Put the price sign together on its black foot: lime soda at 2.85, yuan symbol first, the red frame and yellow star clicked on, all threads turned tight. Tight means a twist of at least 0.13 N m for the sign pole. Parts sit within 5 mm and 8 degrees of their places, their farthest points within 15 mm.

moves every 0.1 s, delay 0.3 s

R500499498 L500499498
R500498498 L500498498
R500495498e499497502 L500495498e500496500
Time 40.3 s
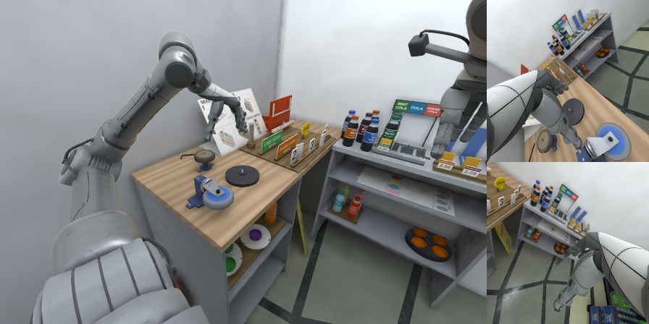C530 R596540340500600500578500563103t509490633i525612635m507613635r489613631e609508244 L488555389500600500422500438104t509510633i525388635m507387635r489387631e407564354 E551530

R500491498e499493502 L499491499e500492500
R500487498e499489502 L499487498e500488500
R499484498e499486502 L500484498e500485500
R499481498e499482502 L500480498e500481500
R500477498e499480502 L500476498e501478501
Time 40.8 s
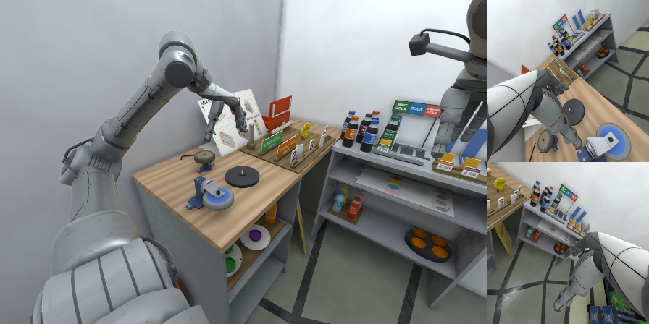C530 R596539339500600500578500563103t509490633i525612635m507613635r489613631e609508244 L488555389500600500422500438104t509510633i525388635m507387635r489387631e407564353 E551530

R500474498e498479502 L500474498e501475501
R500474498e497478503 L500474499e501475501
R500477499e498480503 L499477499e500478500
R500478499e499480503 L500477498e500478500
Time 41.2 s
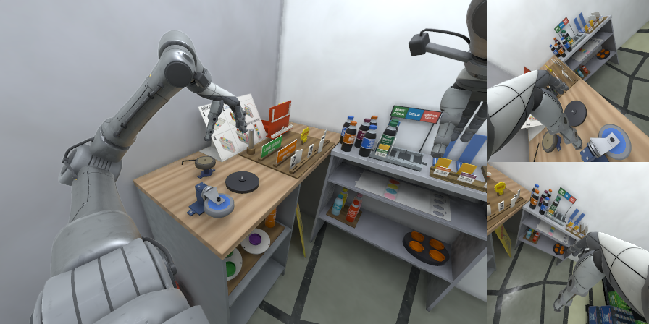C530 R596539339500600500578500563103t509490633i525612635m507613635r489613631e609508244 L488554388500600500422500437104t509510633i525388635m507387635r489387631e407564354 E551530

R500477498e499479502 L500476498e500477500
R500478498e499479502 L500478498e500479500
R499477498e498479502 L500477498e500478500
R499478498e499480502 L500478498e500479500
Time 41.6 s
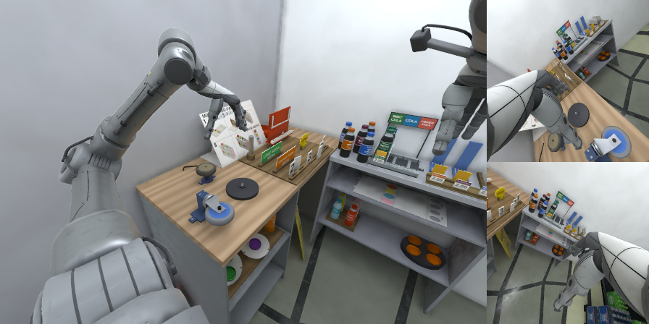C530 R596538340500600500578500563103t509490633i525612635m507613635r489613631e608507244 L488553389500600500422500437104t509510633i525388635m507387635r489387631e407563354 E551530

R500477498e499480502 L499477498e500478500
R500479498e499481502 L499478498e500479500
R500480498e499482502 L500479498e500480500
R500480498e499482502 L500480499e501481500
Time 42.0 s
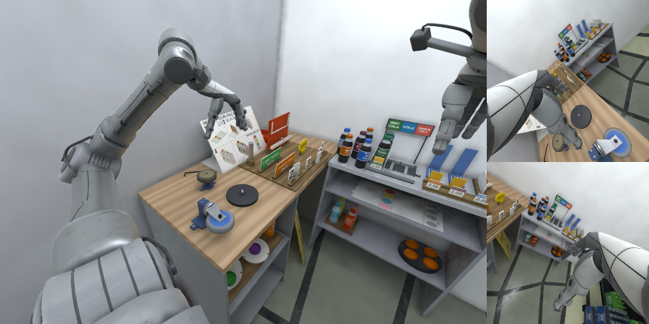C530 R596538339500600500578500563103t509490633i525612635m507613635r489613631e608507244 L488553388500600500422500438104t509510633i525388635m507387635r489387631e407563354 E551530

R500480498e499481502 L500480499e500481500
R500478498e499480502 L500478498e500479500
R499478498e499480503 L500477497e500478500
R499477498e499480503 L499477498e500478500
